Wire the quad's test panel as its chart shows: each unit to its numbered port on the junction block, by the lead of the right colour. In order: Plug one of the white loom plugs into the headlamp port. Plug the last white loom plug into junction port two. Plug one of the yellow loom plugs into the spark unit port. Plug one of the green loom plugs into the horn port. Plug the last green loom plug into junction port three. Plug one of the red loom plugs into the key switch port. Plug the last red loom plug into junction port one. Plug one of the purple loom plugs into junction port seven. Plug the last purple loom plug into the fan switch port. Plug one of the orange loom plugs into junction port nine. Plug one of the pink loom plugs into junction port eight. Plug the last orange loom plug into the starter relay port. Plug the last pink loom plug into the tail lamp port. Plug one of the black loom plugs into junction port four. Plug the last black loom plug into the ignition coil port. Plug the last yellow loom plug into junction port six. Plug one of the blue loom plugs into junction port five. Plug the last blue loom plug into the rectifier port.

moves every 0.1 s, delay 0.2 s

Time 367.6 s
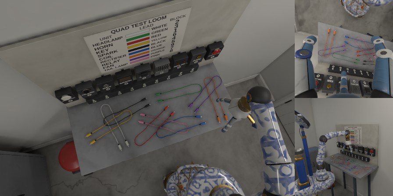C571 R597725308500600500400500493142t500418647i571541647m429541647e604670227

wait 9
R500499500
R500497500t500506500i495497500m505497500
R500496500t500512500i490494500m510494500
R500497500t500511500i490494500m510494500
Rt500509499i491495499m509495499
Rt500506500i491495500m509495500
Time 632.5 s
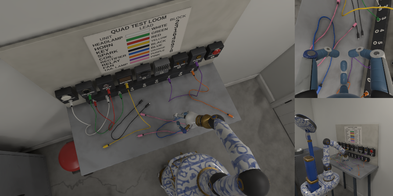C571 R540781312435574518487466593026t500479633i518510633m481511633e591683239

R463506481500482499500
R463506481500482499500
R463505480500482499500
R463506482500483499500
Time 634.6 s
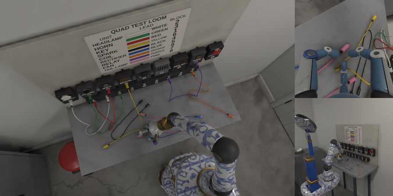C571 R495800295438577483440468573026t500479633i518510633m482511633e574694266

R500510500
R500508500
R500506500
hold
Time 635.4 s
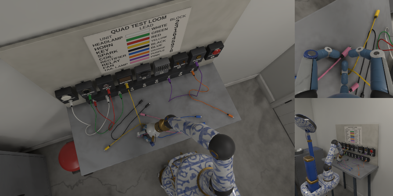C571 R494804295439577484441468574025t500480632i518510633m484512632e573695269

Ri495498500
Rt500505500i495497500m503495500
Ri495497500m503495500
R498504499t500504501i495497500m503494500
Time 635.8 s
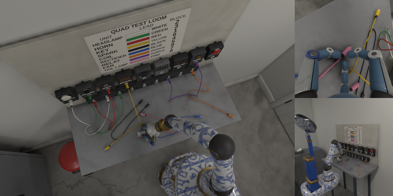C571 R495804295439577484441468574017t500485632i513508633m486512633e573695269

Rt500504501i495497500m503494500
Rt500504500i499500499m503494499
Rt500499499m503494499
Rm503494500
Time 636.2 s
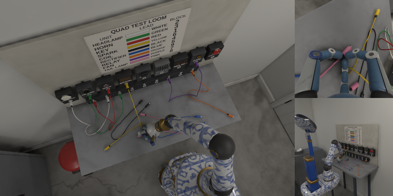C571 R494804295438577484441467574009t500488634i510507633m489510633e573695269

Rm503495500
Ri501499500m503495499
Rm504494499
hold
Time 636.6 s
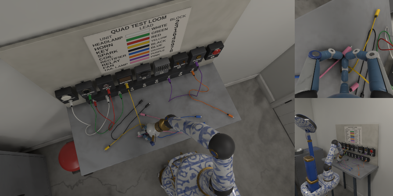C571 R494804295438577484441467574007t500488632i510507632m493508633e573695269

Rt500500501m499497499
Rt500504498i495497497m504494495
Ri494496496
Rt500504498i493496496m505493495
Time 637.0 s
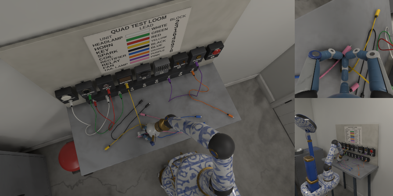C571 R494805295438577484440468574006t500488632i511507632m495507633e573695269

Rt500505497i493496496m506492494
hold
R499502499t500506497i494497497m507491494
Rt500506496i494498496m508491493
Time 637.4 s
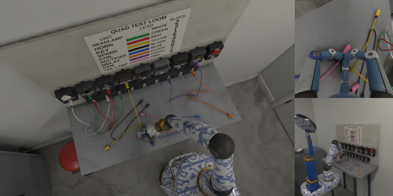C571 R494805295438577483440468574002t500489632i508503630m495508632e573695269

R499500499t500507496i493498496m508490492
R499494499t500507495i493498495m509489491
R499486499t500508495i492497495
R500478500i491497494m510488490
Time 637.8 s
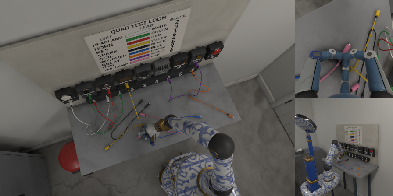C571 R494804295438577483440468574001t500490632i507502629m496508632e573695269

R501475500t500509494m511488489
R500482500t500510493i490496493
R500491501t500511493i489496492m512487488
R500497501
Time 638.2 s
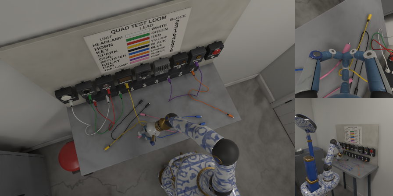C571 R494795295438577484441468574001t500490632i507501630m497508632e575691263

R500499500t500512492i488495491m513486486
Rt500513491i487495490m514486485
Ri486494489m515485484
hold
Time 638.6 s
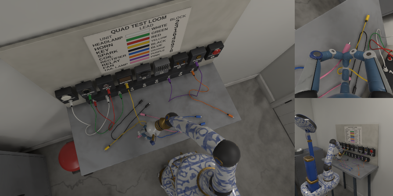C571 R494794295438577483440468574001t500490633i507501630m497508633e576691262

R502498499t500514490
R509491494500501500500t500510493i486496490m512488487
R518483491500503500500t500510493i485496489m512488486
R525476497500508500500t500512492i483495487m514487484
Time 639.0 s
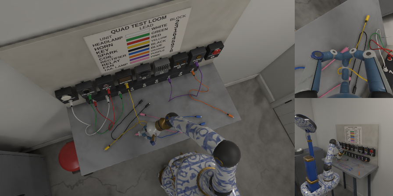C571 R496792294438577484441468574000t500493631i508500630m499506632e577690260

R527473506500514500500t500514490i481493484m516485481
R527474511499517500500t500514489i480493483m517485480
R527476513499518500500t500514489i479493482m518485479
R527479514499518500500t500513490i481493484m516486481
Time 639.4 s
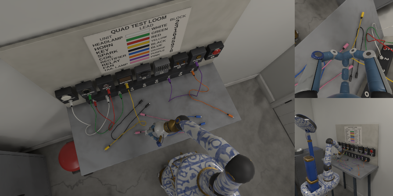C571 R507781296436576496456468584000t500493631i508500630m499505631e585685245

R525483513500517500500t500509493i486496489m511488487
R514490508500510500500t500505496i491498494m506491492
Rt500501499i497501498m500494497
Rt500499500i500502500m497496499
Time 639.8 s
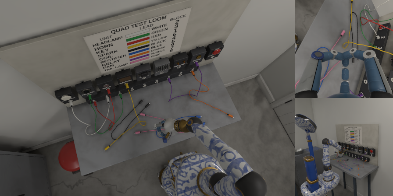C571 R517774301436576510476468592000t500493631i508500630m499505632e590683234

Rt500499500
Ri500501500
R494505500500497500500t500498499i501502500m497499499
R485512500500493500500t500493500i507505501m490504500
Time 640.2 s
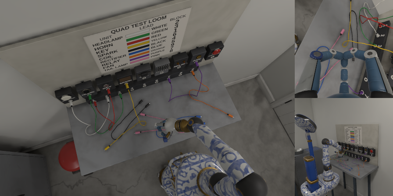C571 R517774301436576510476468592000t500490632i509501631m496503632e590683235

R477519501500489500500t500488502i511507502m485507501
R473523500500486500500t500490501i509507501m487507501
R472526499501485500500
R472529500501485500500m497502500
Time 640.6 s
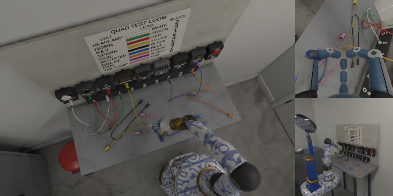C571 R507782301436576499462469587023t500480633i518508632m483509632e584685247

R480529500500490500500i500501500
R491527500500496500500m501500500
R498519499t500501500
R500510500
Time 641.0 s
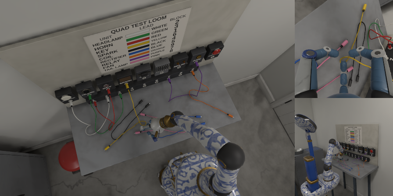C571 R499794301437577490449468580028t500478632i520510632m480511632e578691262

R500503500i499500500
hold
hold
R489502498
R477504496
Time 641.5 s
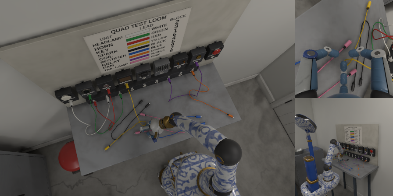C571 R499797300437577490449468580027t500479632i519510632m481511632e577691263

R473507496
R476509496501500500500
R485512497
R495514499
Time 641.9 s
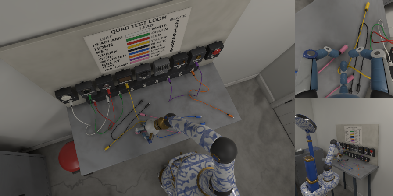C571 R489799299437577490449468580027t500479632i519510632m481511632e572694267

R501512500
R503508500
R505506501m500498501
R507506502
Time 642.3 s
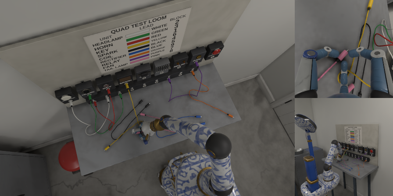C571 R487804298437577491449468580026t500480632i519510632m482513632e571696270

R508505502m498495501
R508505502500499501500t500496503m497494501
Rt500495504m495494501
Rt500494504m494494501
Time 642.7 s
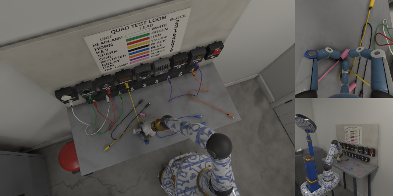C571 R489804299437577490449468580023t500482630i519510632m485513632e572696270

R503505501t500493504m493494501
hold
Rt500500503i498499501m499494501
Rt500504501i496498500m502495500
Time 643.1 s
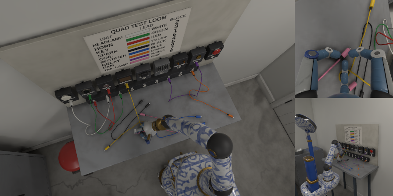C571 R490804299437577490448468580023t500482632i519510632m485512632e572696270

R502504501t500505500i496498500m503495500
Rt500505500i495498500m503494500
Rt500504500i496498500m503495500
R500502501t500503501i496498500m503495500
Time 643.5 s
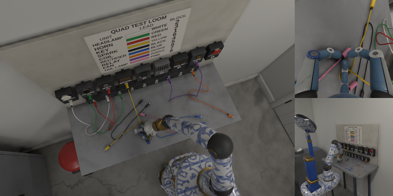C571 R490804299437577490448468580015t500486632i515508632m488510632e572696270

Rt500504501i496497500m503495500
Rt500504500i496498500m503496500
R500500500t500503498i495497497m504496497
R499495499t500504497i494496496m506495496
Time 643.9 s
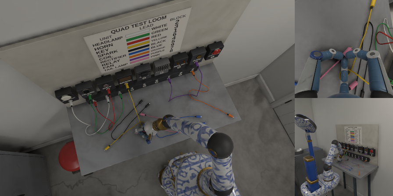C571 R490804299437577490449468580007t500490633i512507633m491507633e572696270

R499487499t500505496i493496496m506495495
R500479500i495497497m507494494
R501476500t500506496i496498498m507494494
R501483500t500507496i496498498m508493494
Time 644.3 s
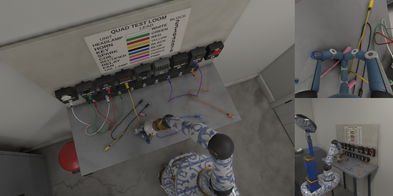C571 R490801299436576490449468580002t500491633i506504630m492506634e573694266

R500491500t500507495i496498497m509493492
Rt500508495i495497497m510492492
Rt500508494i494497496m510492491
Rt500509494i494496495m511491490
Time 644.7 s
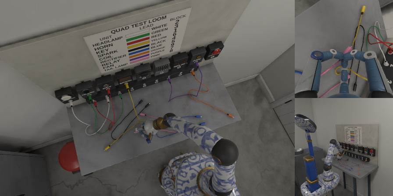C571 R490794299436576490449468579001t500491633i506503630m492507634e574692263

Ri493496495m512491490
R501498501500501500500t500510493i492495494m512491489
R508490504500504500500m513490488
R517482508500508500500t500511492i491495493m514490488
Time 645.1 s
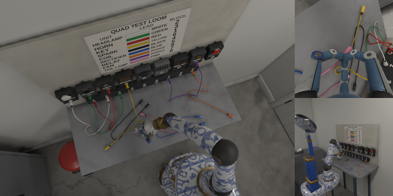C571 R490794299436576490449468580001t500492633i506503630m493507634e575692263

R526474511500513500500i490494492m514489487
R531469514500516500500t500512491m515489486
R534469516500517500500i489493491m516488486
R535473517500517500500t500513490i489493490m516488485
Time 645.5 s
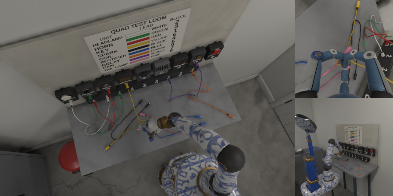C571 R499785303435576500462468586001t500492633i505503630m493507634e582686252

R535479518500518500500i488493490m517488484
R535484517500518500500t500514489i487492489m518487483
R535488517500518500500i487492488m518487482
R535492517500518500500t500515488i486492487m519486481
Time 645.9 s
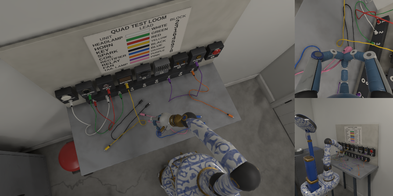C571 R514774312437576517486467593000t500492633i505503630m493507634e588683239

R534495517500518500500t500516488i485491487
R534496517501518501500t500516487i485491486m520486480
R535498517501518501500i484491485m521485479
R535499517501517500500t500517486i484490484m521485478
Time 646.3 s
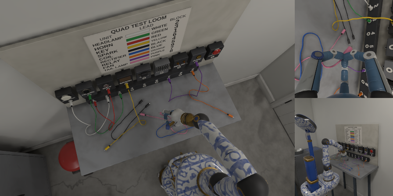C571 R530771320443575534512467594000t500492633i505503630m493507634e592683232

R534502517501518500500i483490484m522485477
R534504517501518500500t500518485i483489483m522484476
R534508517501518500500i482489482m523484475
R534514518501518501500t500519484
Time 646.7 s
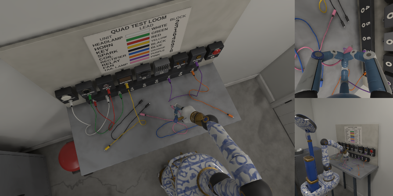C571 R545771328453574549537466587000t500492633i505504630m493507634e593683229

R533519518502518501500i481489481m524483474
R532524518502517501500
R527525520502515500500
R521524523502513499500
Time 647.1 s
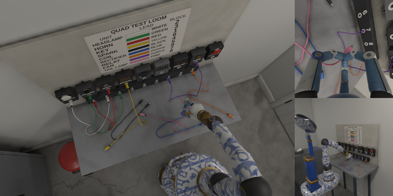C571 R560777336467572561559466573000t500492633i505504630m493507634e592683235

R509518529501509499500
R497511535501504500500
R489506540
R487503541
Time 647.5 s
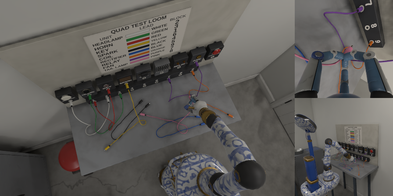C571 R567787347477571566570465562000t500492633i505504630m493507634e589685250

R487503538
R488503534
R489502530
R490502527
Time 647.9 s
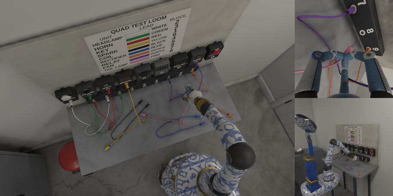C571 R562790364477571566571465562000t500492633i505504630m493507634e587690264

R492502521
R495500512
R498498505t500517486i483490484m522484477
Rt500515489i486492488m518486482
